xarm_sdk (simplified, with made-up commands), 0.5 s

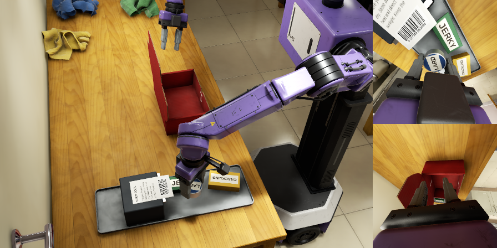R 553 -171 159, 23 42 -88, -97 0 -25, 40. L 607 391 80, 0 0 -100, -78 -63 0, 54. Base. Camera 772 1020 1028, -16 -67 -73, -97 23 0
right.set_servo_cartesian([553.4, -171.1, 159.1, -163.9, 24.0, -83.5])
right.set_gripper_position(360)
left.set_servo_cartesian([606.6, 391.3, 80.4, -179.9, 0.1, -50.8])
left.set_gripper_position(492)
base.move(0.0, 0.0, 0.0)

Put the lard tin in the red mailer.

right.set_servo_cartesian([552.5, -171.7, 159.1, -163.8, 24.0, -83.5])
left.set_servo_cartesian([542.6, 249.3, 126.6, -180.4, 0.1, -66.8])
left.set_gripper_position(444)
base.move(-0.1, 0.0, 0.0)
